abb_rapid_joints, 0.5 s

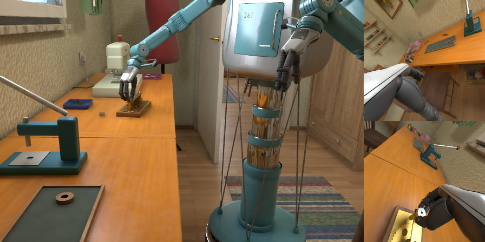R joints 0 64 -23 84 80 -29 -27, 393 -460 85, -1 -1 -100, 94 34 -1, 18, tips 14 30 124, 24 63 126, 6 63 125. L joints 7 39 -4 132 24 -94 36, 406 319 269, 0 0 -100, -98 -19 0, 96, tips 15 12 123, 21 -106 124, 4 -106 125. Torso joints 421. Base. Camera 1171 758 413, -64 -71 -29, -75 66 2
T_ROB_R: MoveAbsJ [-0.3,63.7,-23.1,84.5,80.1,-28.9,-26.6], vmax, fine, tool0;
T_ROB_R: g_MoveTo 18.0;
T_ROB_R: Set_thumb [14.4,29.9,124.3];
T_ROB_R: Set_index [23.7,62.9,125.6];
T_ROB_R: Set_middle [5.8,62.9,125.1];
T_ROB_L: MoveAbsJ [7.2,39.2,-3.8,132.2,23.9,-94.1,36.4], vmax, fine, tool0;
T_ROB_L: g_MoveTo 96.0;
T_ROB_L: Set_thumb [15.2,12.0,123.1];
T_ROB_L: Set_index [21.2,-105.6,124.2];
T_ROB_L: Set_middle [4.1,-106.2,125.3];
Set_torso [421.3];
Set_base [0.0,0.0,0.0];

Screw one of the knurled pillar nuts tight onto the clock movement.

T_ROB_R: MoveAbsJ [-9.1,40.7,-0.2,97.9,17.9,-52.7,38.3], vmax, fine, tool0;
T_ROB_R: g_MoveTo 3.1;
T_ROB_R: Set_thumb [18.1,43.7,121.2];
T_ROB_R: Set_index [23.0,56.2,123.8];
T_ROB_R: Set_middle [5.7,57.5,123.1];
T_ROB_L: MoveAbsJ [7.3,39.2,-3.8,132.1,23.9,-94.0,36.3], vmax, fine, tool0;
Set_base [0.0,-0.1,0.0];
